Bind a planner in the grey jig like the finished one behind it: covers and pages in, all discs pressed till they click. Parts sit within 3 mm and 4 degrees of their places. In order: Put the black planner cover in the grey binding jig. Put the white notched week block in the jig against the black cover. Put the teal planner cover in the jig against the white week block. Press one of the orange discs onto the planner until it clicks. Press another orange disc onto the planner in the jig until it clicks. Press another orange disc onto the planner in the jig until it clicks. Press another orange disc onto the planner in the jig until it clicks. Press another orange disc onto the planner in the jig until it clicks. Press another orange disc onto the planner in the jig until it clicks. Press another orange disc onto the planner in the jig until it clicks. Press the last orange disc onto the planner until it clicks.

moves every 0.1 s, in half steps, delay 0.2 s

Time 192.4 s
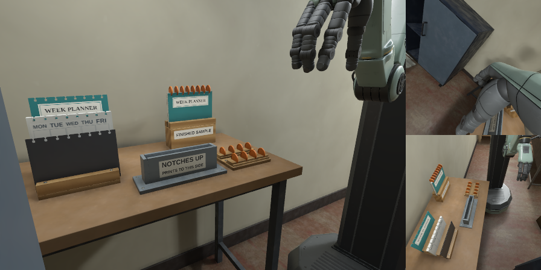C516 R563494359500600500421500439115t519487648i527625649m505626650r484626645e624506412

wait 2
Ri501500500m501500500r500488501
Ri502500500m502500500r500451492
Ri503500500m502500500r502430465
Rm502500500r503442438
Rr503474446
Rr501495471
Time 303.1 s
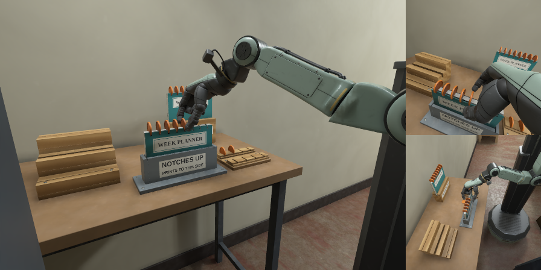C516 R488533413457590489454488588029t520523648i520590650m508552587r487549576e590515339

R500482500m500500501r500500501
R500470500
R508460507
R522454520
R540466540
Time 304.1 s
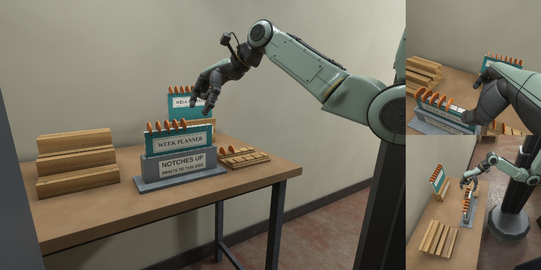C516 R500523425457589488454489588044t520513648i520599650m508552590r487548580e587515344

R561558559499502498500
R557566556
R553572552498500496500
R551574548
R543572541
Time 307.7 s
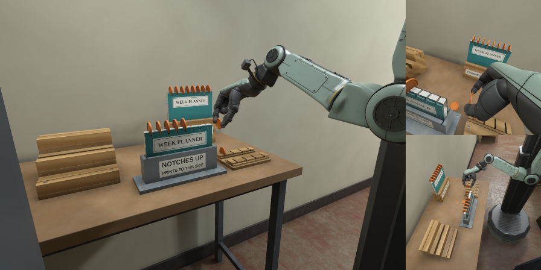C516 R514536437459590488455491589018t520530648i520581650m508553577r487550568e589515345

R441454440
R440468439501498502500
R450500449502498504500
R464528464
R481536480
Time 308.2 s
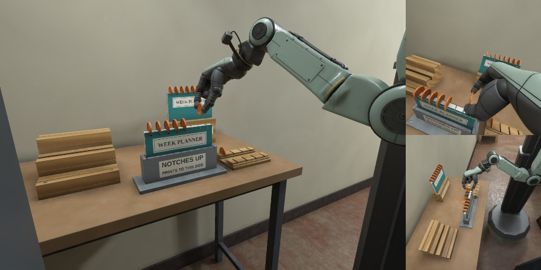C516 R498521421458590490454489588019t520530648i520581650m508554576r487551568e588515343

R494528492
R498516496
hold
hold
hold
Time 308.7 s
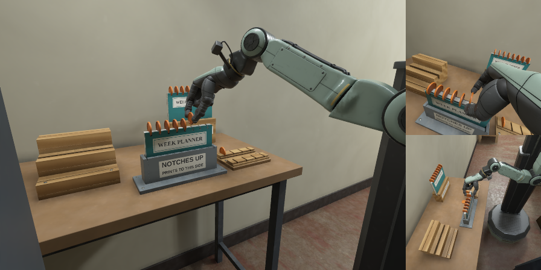C516 R493528416457590490454488588019t520530648i520581650m508554576r487551567e590515340

R503506501500502500500
R503512501
R500516500
R500518500
R500516500
R500512500
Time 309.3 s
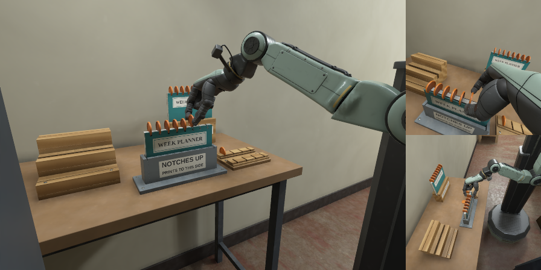C516 R493530416457590490455488588019t520530648i520581650m508554576r487551567e591515339

hold
hold
hold
R499506498t500516497i502483496m500499501r500500501
R501510497t501524493i504476492
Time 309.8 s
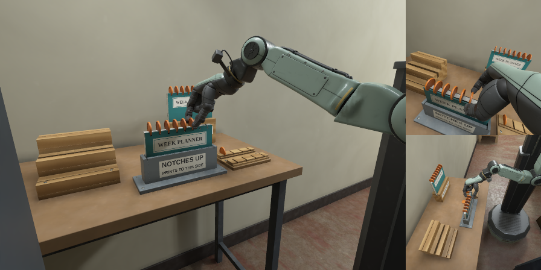C516 R493533416456589490455488588019t520530648i520581650m508554576r487551567e591515338

R501514497i504475492
R501520497t501525493i504474492r500500499
R501520497m500501499
hold
hold
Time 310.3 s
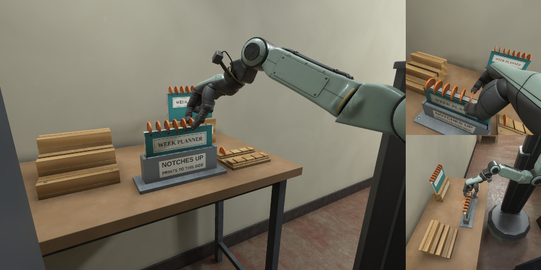C516 R493533416456589491455487588017t521531648i520581650m508553577r487551568e592515338

R500508500t500512498i502486497
R500500500t500499500i500499500m500499501
R498500501i500501500
hold
Rt500500499i500501500
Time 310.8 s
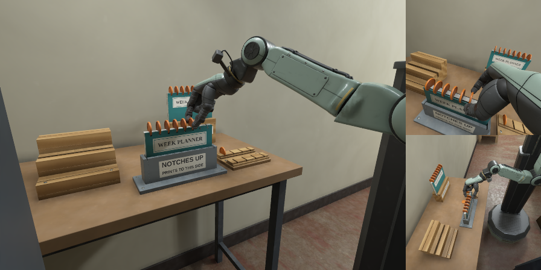C516 R493533416456589490455488588019t521529648i520582650m508554576r487551567e591515338

Rt500499500
Rt500495500i499505500r500500501
Rt499493500i499507499m500499506r500498506
Rt499495500i500505499m500500507r500497508
Rt499500501i500501500m500500507r500497508
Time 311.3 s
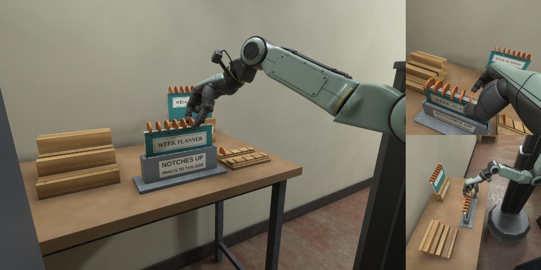C516 R493533416457590490455488588024t521526648i519586650m508553577r487551568e591515338

R500498500t499498501i500502501m500500507r500499506
R500496500t500494500i500505500r500500504
R500492500t500491500i500508500
R500488500t500491500i500508500m500500502
R500478500t500495500r500500501
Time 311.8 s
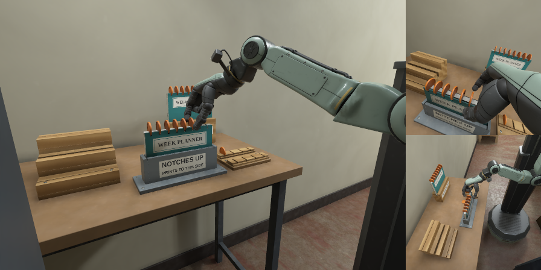C516 R493532416457590490455488588034t519519649i519593650m508553588r487548579e591515338

R502466504
R512456514
R526456529
R544484552497500499500
R557516568496500497500
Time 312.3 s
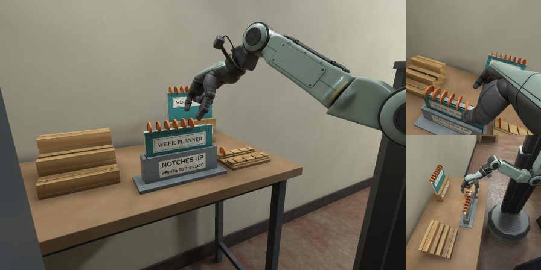C516 R495524418457590490455488588044t520513649i519599650m508552590r487548580e589515340

R558542571496500497500
R555556564498500496500
R549568556498500496500
R543578550
R539582545
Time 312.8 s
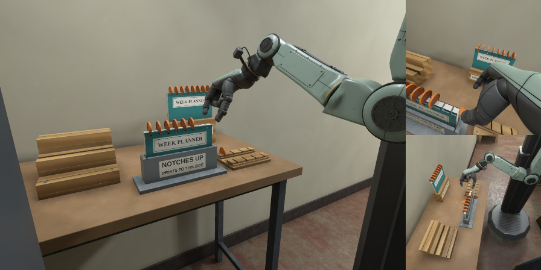C516 R510532436458590487454491588044t520513649i519599650m508552590r487548580e588515346

R537582542499502498500
R527576531
R516568519
R508550507
R504532503
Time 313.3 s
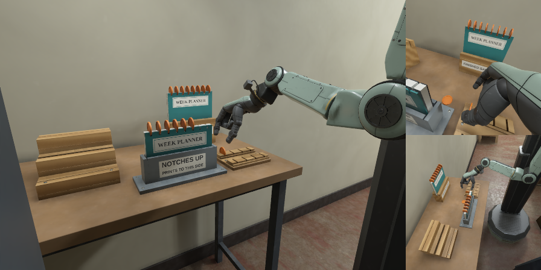C516 R519554446459590486454493588044t520513649i519599650m508553590r487548580e588514349

R500516500
hold
hold
hold
R500514500499500498500t500505500i500497500
R500530500t500508500i500494500
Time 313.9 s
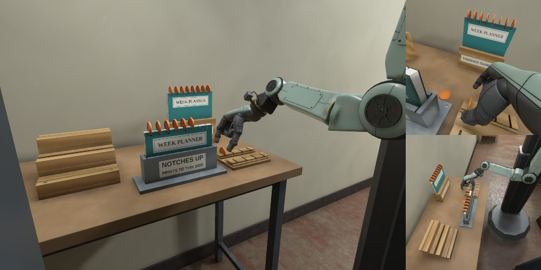C516 R520560447459590486454493589044t520513649i519599650m508553590r487548580e588514349

R500528500t500511500i500491500
R500520500t500511500i500490500
R500510500t500510500i501489500
Rt500509500i501489500
Rt500503500i500494500
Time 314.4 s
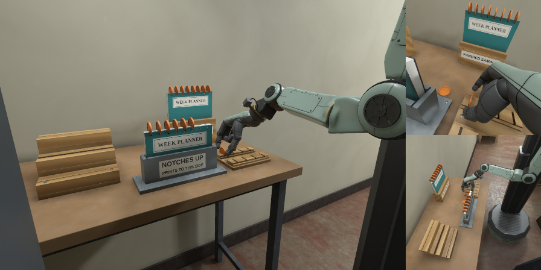C516 R520566447460590486454494589028t520524649i519590650m508552590r487548580e588514349

Rt500499500
Rt501503499i501495499m500500499r500500499
Rt501507498i501491498m500500496r500500497
R500498500t501510498i502490498r500500496
R500484500m500500496r500500496
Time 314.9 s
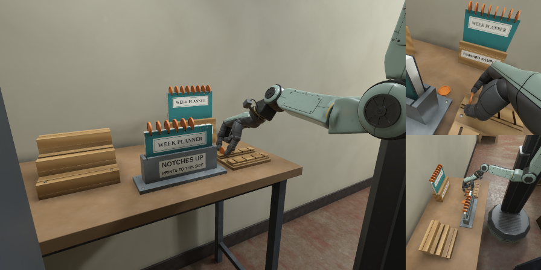C516 R520566447460590486454493589020t519529649i520582650m508552589r487548580e588514349

R500468500t500511498i501489498m500500496r500500497
R497448495m500500496r500500497
R491432487500498500500m500500496r500500497
R481422476503498501500m500500496r500501497
R472418463m500500496r500501497
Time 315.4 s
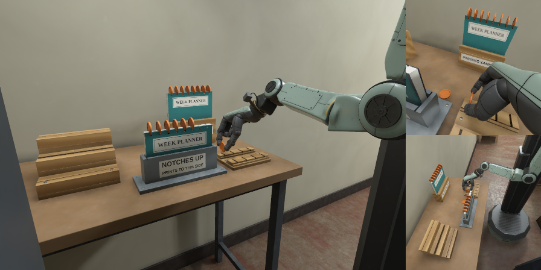C516 R519559447460590486454493589018t519530648i520581650m508553583r487548574e588514348

R468418454501500502500
R465420453t501510498m500501497r500501497
R462422452501498502500
R461426450502498504500
R459434445502500504500r500502499
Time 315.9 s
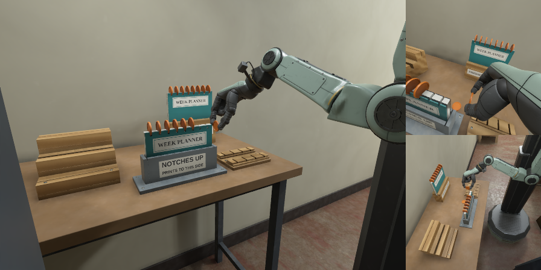C516 R512537437459590488454491589018t519530648i520581651m509553577r487550570e588515345

R457448441502500504500
R462486447
R472522463
R485534479
R494530492
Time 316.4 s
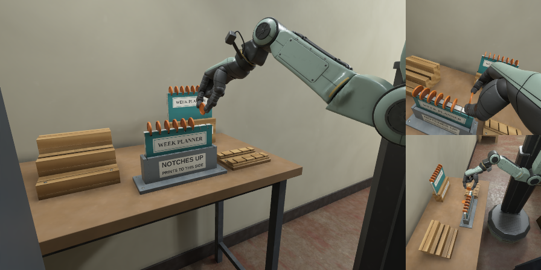C516 R501522422457590490455488588018t519530648i520581651m509554576r487552567e589515341

R499516498
hold
hold
hold
R500506500
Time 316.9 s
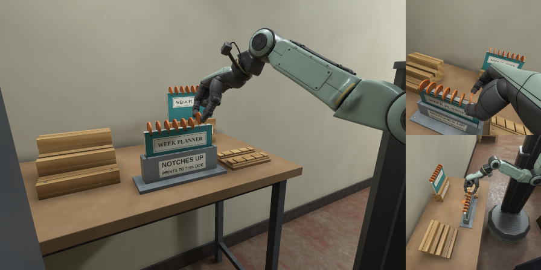C516 R499528419457590490454488588018t519530648i520581651m509554576r487552567e591515338

R500512500501500502500
R500518500
R500518500
R500514500
R500512500
hold
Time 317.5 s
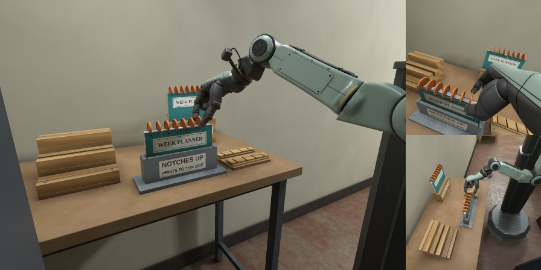C516 R499532419456589490454488588018t519530648i520581651m509554576r487552567e592515337

R502506499
hold
hold
hold
R499504498t500505499i501495499
Rt499500500i500499500
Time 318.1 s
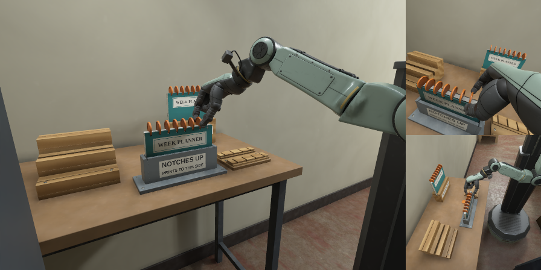C516 R499532419456589490454487588018t520530648i520581651m509554576r487552567e592515337

R500504500t500499500i500501500
Rt500499500
Rt500499500i500501500
Rt500499500
Rt500495500i499505500m500500501r500500501
Rt500493500i499508499m500499506r500498505
Rt500495500i500505499m500500507r500499506
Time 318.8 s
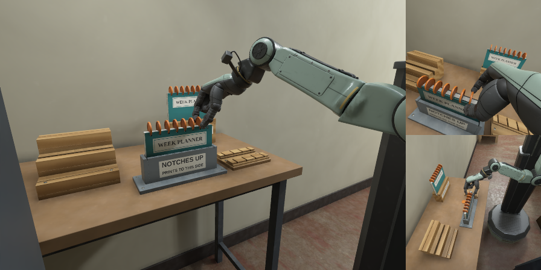C516 R499533419456589490454488588022t520528649i520583651m509554576r487552567e592515337

Rt500499500m499500507r500499506
Rm499500507r500499506
Rt500497501i500505501m500499505r500498505
Rt500486502i499517502
Rt500476501i499524501m500500502r500499502
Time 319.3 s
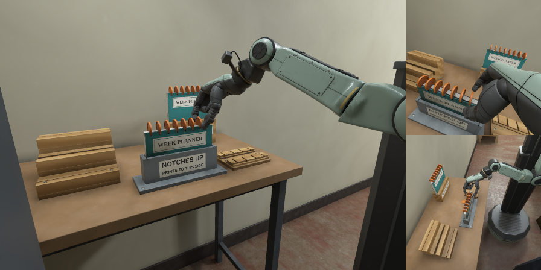C516 R499533419456589490454488588029t520523649i520590650m508553585r487550575e592515337

Rt500473499i500528497
Rt500478497r500500501
Rm500500501
hold
hold
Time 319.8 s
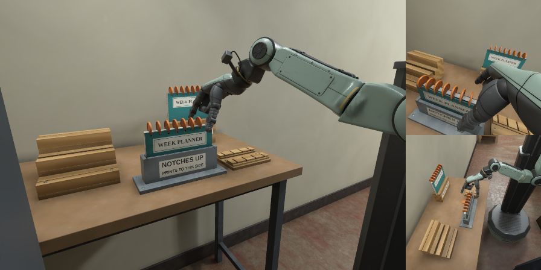C516 R499533419456589490454488588076t519492649i519622649m508553589r487548579e592515337

hold
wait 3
R500482500t500505501i500494502
R498460501500498500500t500509501i500490502
R498442505502494499500t500511501i500488501
R498434510503488496500t500511500i500489500
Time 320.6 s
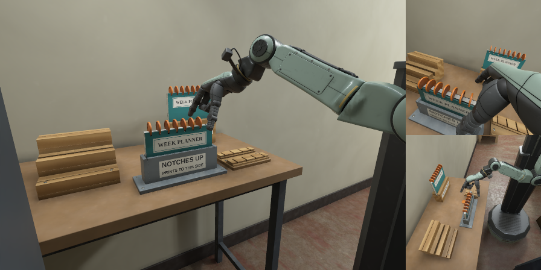C516 R499530419456589490454487588077t520490648i519621649m508552590r487548579e592515337

R496456518506478495500t500510500i500491500
R492486524508470494500t500510500i500491500
R491500527510466493500t500509498i500490494
R492500529510464493500t500510491i500490489
R494500528510464493500t501511485i502491485
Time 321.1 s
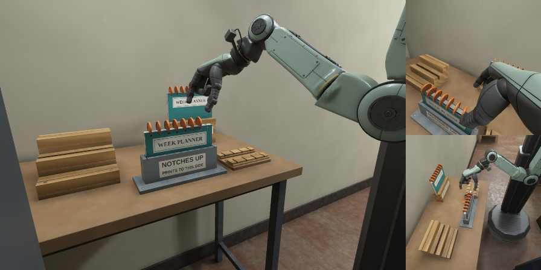C516 R498520423462592487438485577051t520507649i519603650m508552590r487548579e585514347

R493502526510466493500t502510482i503492486
R493502526511466495500t501505490i501497492
R493502526511466495500t501504494i500501500
R491502527510466493500t500502498i500499499
R491500527510466493500t501501499
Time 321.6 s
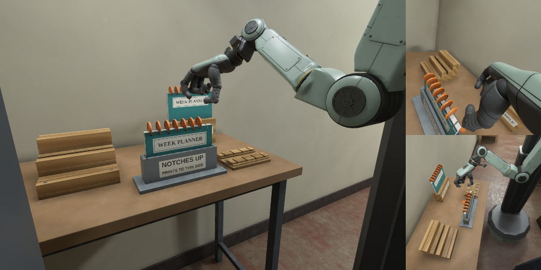C516 R496520431473595486415483550030t521522630i522590631m508552590r487548579e578511361

R493500526510466493500
R492502524510466493500
R494506523510466493500
R495512521510464493500
R496524515510466493500
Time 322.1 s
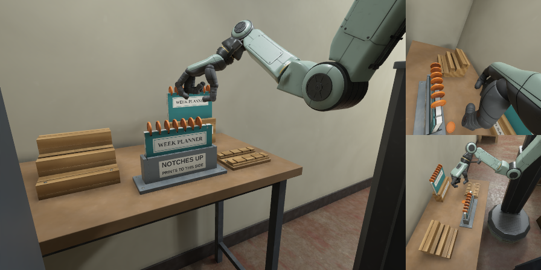C516 R494521438485598488402487517027t523524629i522588630m508552590r487548579e572506375

R498536510510466493500
R499550503510466493500
R502560499511466495500
R504574496511466495500
R504584496510468493500
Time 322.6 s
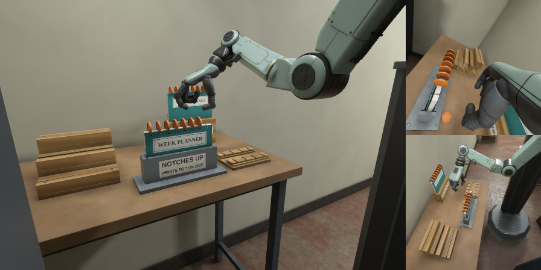C516 R494531441495600494402494483027t523524629i522588630m508552590r487548579e567501383

R504594496508476494500
R504600496505486497500
R504594494504494500500
R504580494503498501500
R503558496
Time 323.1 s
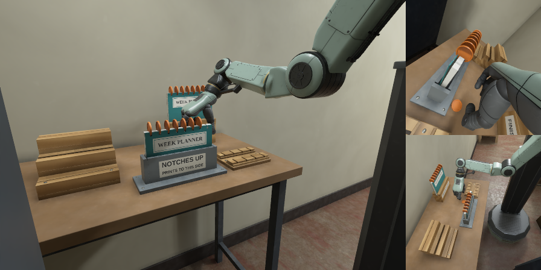C516 R496557440500600499408500461027t523524629i522588630m508553590r487548579e565500384

R502536499t499500500
R502516499
hold
hold
hold
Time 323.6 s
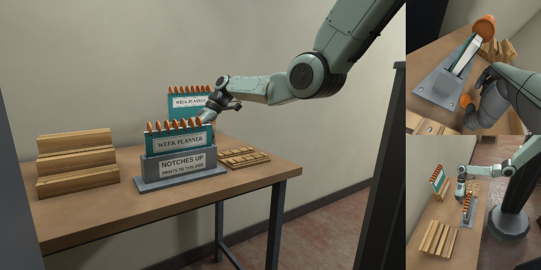C516 R496568440500600500408500460027t522524629i522588630m508552590r487548579e565500383

hold
R500514500
R500526500
R500532500
R500532500
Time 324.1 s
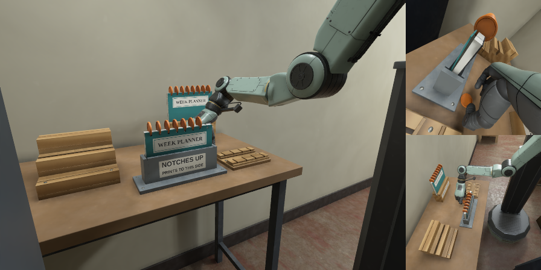C516 R496570440500600500408500460027t522524629i522588630m508552590r487548579e565500383

R500526500
R500518500
R500508500
hold
hold
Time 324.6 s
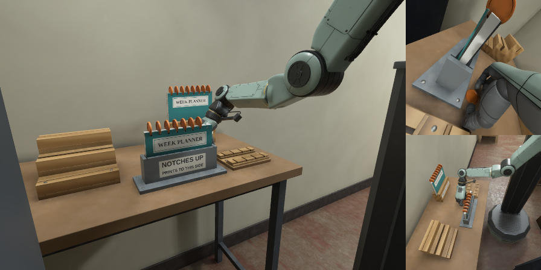C516 R496577440500600500408500460027t522524629i522588630m508552590r487548579e565499385

hold
R500502500499500498500
hold
hold
hold
Ri500501501
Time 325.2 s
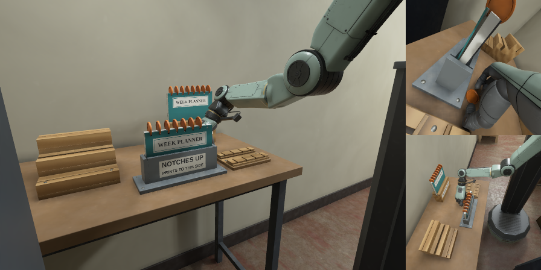C516 R496577440500600500408500460027t522524629i522588630m508552590r487548579e564499385

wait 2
Rt500504500i500497500
Rt501505500i501495500
R500500500
Rt500503500i500495500
Rt500502500i500495501
Rt500502500
Rt500502500i501495500
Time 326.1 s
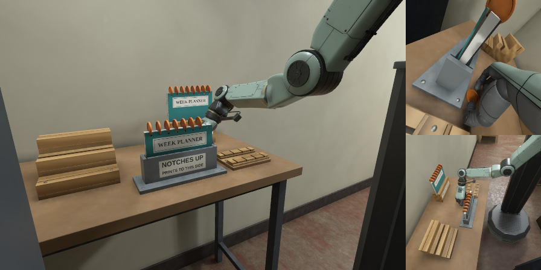C516 R496577440500600500408500460019t522530629i523582630m508552590r487548579e564499385

Rt500500499i500499499m500500499
Rt500502498i500497498m500500496r500500497
Rr500500496
Rt501505499i501495499m500500496
R501502497m500500496r500500497
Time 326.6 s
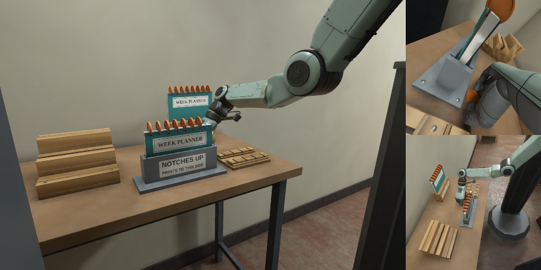C516 R496577440500600500408500460017t522530629i523580630m508553587r487549578e564499385

Rm500500496r500500497
Rm500500496r500500497
R500502500t500504498m500500496r500501497
Rm500500496r500501497
hold
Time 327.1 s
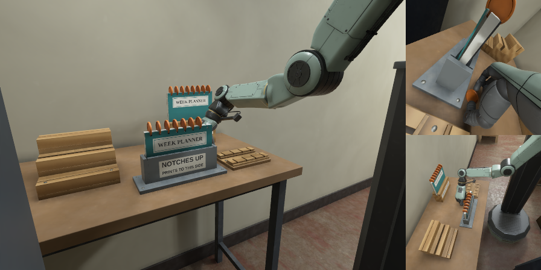C516 R496577440500600500408500460017t522530629i523580631m508553581r487549573e564499385

Rm500501497r500501497
hold
R500500500
Rr500502499
hold
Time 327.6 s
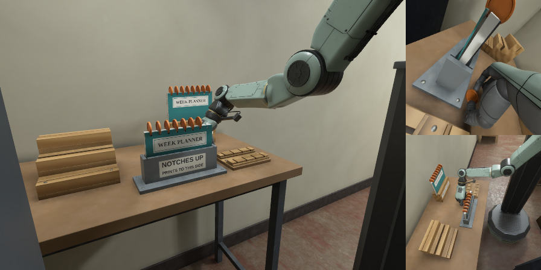C516 R496577440500600500408500460018t522530629i523580631m508554576r487550568e564499385

hold
R499498498
R499492498
R500486500
R500482500
R500480500
R500478500
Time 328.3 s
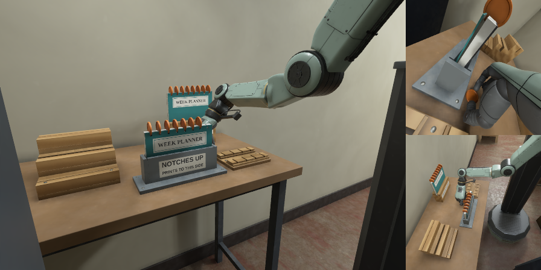C516 R496575440500600500408500460017t522531629i523580631m508554576r487552568e565500384

R500474500
R500472500
R502482499
hold
R500500500500500500500
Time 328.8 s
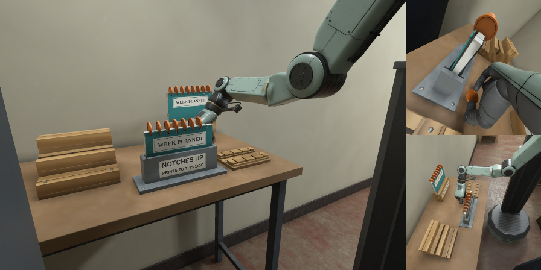C516 R496569440500600500408500460017t522531629i523580631m508554576r487552568e565500383

hold
R500500500
hold
R502490499
R502474499
R509464500500508500500
